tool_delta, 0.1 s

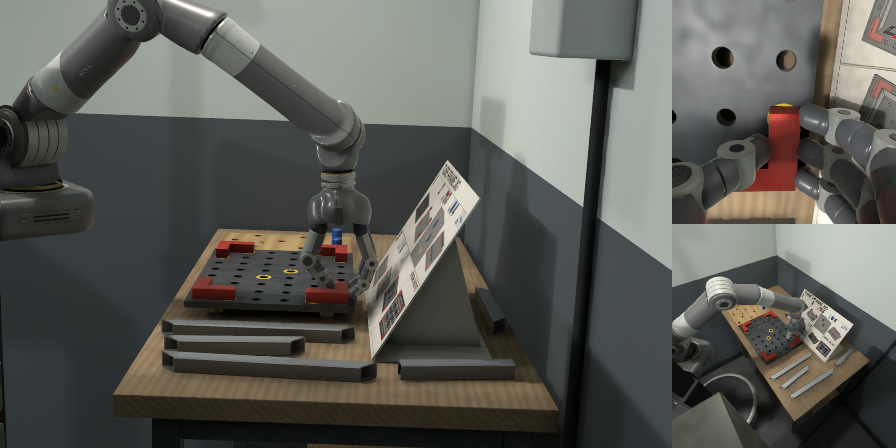R 25 438 1570, 7 100 0, 100 -7 -1, 19, tips 0 -22 175, 30 19 177, 0 20 177, -30 20 177. Base. Camera 483, 1 21 98, 100 -4 0

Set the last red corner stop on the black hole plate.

R500499501500500500485t500513496i500492498m500493498r500494498 B500500500
